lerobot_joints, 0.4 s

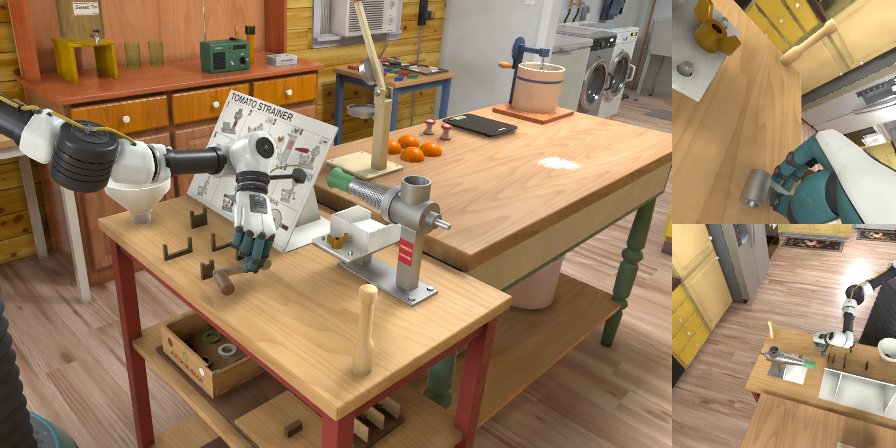R joints 0 67 63 40 -108 108, 177 -729 45, -18 21 -96, -76 -65 0, 3, tips 14 36 125, 24 52 126, 6 54 125, -10 40 60, -21 40 54. Torso joints 378. Base. Camera -738 -1158 620, 87 25 -43, 29 -95 4
{"j1.pos": 0.5, "j2.pos": 66.7, "j3.pos": 63.4, "j4.pos": 40.5, "j5.pos": -107.7, "j6.pos": 107.8, "grip.pos": 3, "thumb_x.pos": 14.3, "thumb_y.pos": 35.6, "thumb_z.pos": 124.5, "index_x.pos": 24.3, "index_y.pos": 52.1, "index_z.pos": 125.9, "middle_x.pos": 5.6, "middle_y.pos": 54.4, "middle_z.pos": 125.2, "ring_x.pos": -9.5, "ring_y.pos": 40.1, "ring_z.pos": 60.0, "little_x.pos": -20.8, "little_y.pos": 40.4, "little_z.pos": 54.4, "t1.pos": 377.6, "forward.pos": 0.0, "left.pos": 0.0, "turn_left.pos": 0.0}

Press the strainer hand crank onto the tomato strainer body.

{"j1.pos": -3.2, "j2.pos": 70.6, "j3.pos": 66.5, "j4.pos": 46.2, "j5.pos": -108.0, "j6.pos": 110.2, "grip.pos": 0, "thumb_x.pos": 17.6, "thumb_y.pos": 57.3, "thumb_z.pos": 116.6, "index_x.pos": 20.8, "index_y.pos": 40.8, "index_z.pos": 121.7, "middle_x.pos": 5.2, "middle_y.pos": 45.3, "middle_z.pos": 120.4, "ring_x.pos": -10.5, "ring_y.pos": 41.1, "ring_z.pos": 56.9, "little_x.pos": -21.1, "little_y.pos": 40.3, "little_z.pos": 51.6, "t1.pos": 377.6, "forward.pos": 0.0, "left.pos": 0.0, "turn_left.pos": 0.0}
